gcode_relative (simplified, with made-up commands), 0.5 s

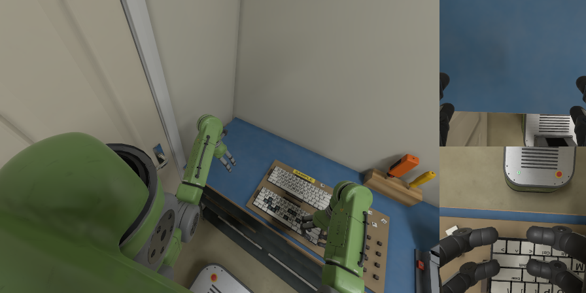R 439 -151 56, -29 -1 -96, -7 100 1, 25, tips 18 -20 131, 18 21 131, -18 21 131, -18 -21 131. L 488 332 134, 21 0 -98, 0 -100 0, 126, tips 18 74 147, 18 -74 147, -18 -74 147, -18 74 147. Base. Camera 95 46 785, 53 38 -75, 58 -81 0

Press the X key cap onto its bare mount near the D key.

T1 G91 G1 X-22.7 Y-77.6 Z-19.5 A0.5 B-3.7 C6.9 S25.4
T2 G91 G1 X0.4 Y-0.4 Z-0.1
